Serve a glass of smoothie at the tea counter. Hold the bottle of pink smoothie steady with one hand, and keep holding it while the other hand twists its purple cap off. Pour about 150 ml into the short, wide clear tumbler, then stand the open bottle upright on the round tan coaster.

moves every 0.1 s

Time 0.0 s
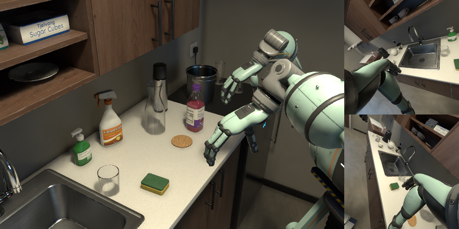C530 R560635507500600499402500478096t515488623i521606624m504606625r487607622e623631573 L535622413501600499597500523096t515512623i521394624m504394625r487393622e593588342

R502500502 L502500500
hold
R502500502 Li501500500r500511501
Li502500500m501500500r500542494
Lm502500500r502564467
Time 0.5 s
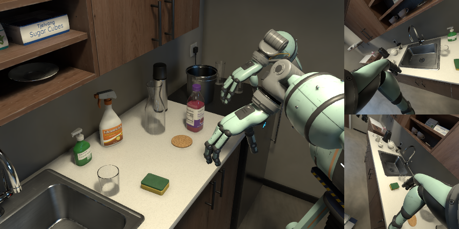C530 R560635507500600499402500478096t515488623i521606624m504606625r487607622e623631573 L535623413501600499597499523096t515512623i522395624m504394625r487421620e593588342

Li502500500r503552448
Lr503525455
Lr501503475
Lr500500492
Lr500499496
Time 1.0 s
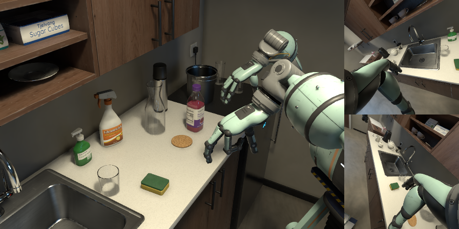C530 R560635507500600499402500478096t515488623i521606624m504606625r487607622e623631573 L535623412501600499597499523096t515512623i524395624m506394625r490460567e593588342

R495501501499502501500 L501500501500502501500
R483502500498505503500 L501500502501505501500
R469504499497510505500 L500502503501509502500
R457506499497514507500 L498503504502513503500
R450507498496515508500 L497504504502514503500
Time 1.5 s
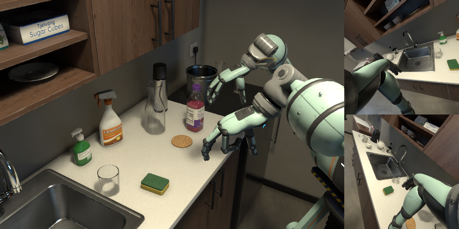C530 R544636506492600496401492494096t515488623i521606624m504606625r487607622e613632572 L534624414497600501600503508096t515512623i524395624m506394625r490459566e592590339

R447507496495516509500e414542481 L497505505502515503500
R447506495494516509500e413548473 L498504505502515503500
R448507495495516509500e427542470 L499504505501515503500
R451508497495516509500 L499504505501514503500
R454510499495517510500 L500503505502514504500
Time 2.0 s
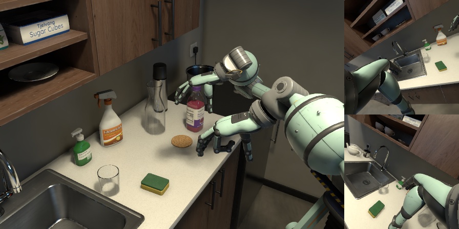C530 R516640504476597490405479524096t515488623i521606624m504606625r487607622e583648564 L532626417493600505598508482096t515512623i524395624m506394625r490459566e591597333

R459513502495517510500 L500503505502515504500
R464516504494516510500 L499503505501515504500
R469519506494516510500 L498504505501514504500
R474522509494516511500 L498504505501514504500
R479525512494515511500 L498504505500515504500
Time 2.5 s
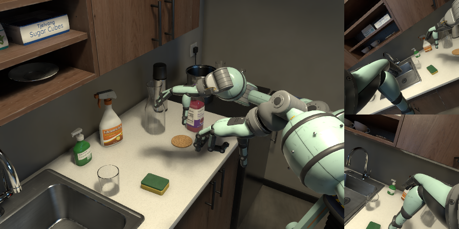C530 R497649507456590491421467552096t515488623i521606624m504606625r487607622e578655560 L530628419488599510589515457096t515512623i524395624m506394625r490459566e589604328

R485527514493515511500 L499504505500515505500e493518495
R490530517493515511500 L499504506501514505500e494518495
R493531519493515512500 L499504505501514505500
R496533520493514512500e507512501 L499504505500514504500
R499533520493514512500e505513499 L498504505500514504500
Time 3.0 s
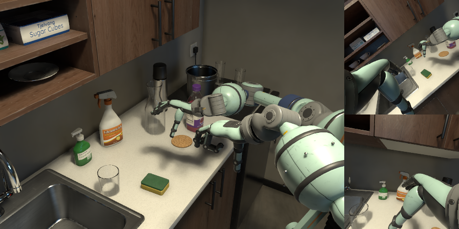C530 R491665515437578494445461574096t515488623i521606624m504606625r487607622e585658564 L529631422483598514573522435096t515512623i524395624m506394625r490459566e587611325

R503532521494515512500e504513500 L498504505500514505500
R508531523494515512500e503515498 L498504505499514505500
R513528525494515512500e504513499 L499504505499514505500
R519527526494514512500 L499504506499515505500
R525525528495514513500 L499504505499514505500
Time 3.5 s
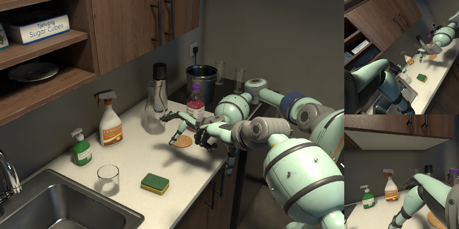C530 R495680527422562505475460588096t515488623i521606624m504606625r487607622e592657567 L527633424479596518551527418096t515512623i524395624m506394625r490459566e584618325

R530523530496515513500 L498504505499514506500
R536521531497515513500 L498504505499514506500
R541518531497514513500 L498504505499514505500
R535513526498511510500 L499503504499511504500
R521506516499507505500 L501502503499506503500
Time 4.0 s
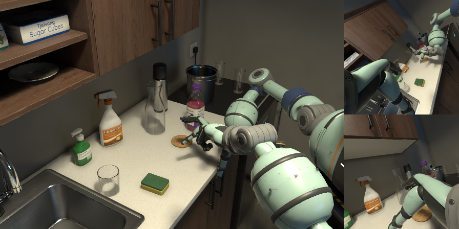C530 R512688541413545521503462592096t515488623i521606624m504606625r487607622e597648570 L525635427475594522529529409096t515512623i524395624m506394625r490459566e581625326

R511502508499504502500 L502500502
R508501505500502502500 L501500501500501501500
R508501505500502502500 L501500501500502501500
R508501506500502501500
R508501506500503501500 L502500501500502500500
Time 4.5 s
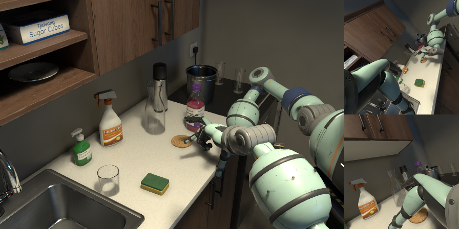C530 R515689544413542524507462592096t515488623i521606624m504606625r487607622e598646570 L525636427474594522526529408096t515512623i524395624m506394625r490459566e580626327

R508501506501504501500e502526499 L501500501500502501500
R508501505500503502500e507531500 L501500501500502501500
R511501508500503502500e510527501
R513501511499501502500e527538503 L502500501500501501500
R514499514499501502500e528532504 L502500501499502501500
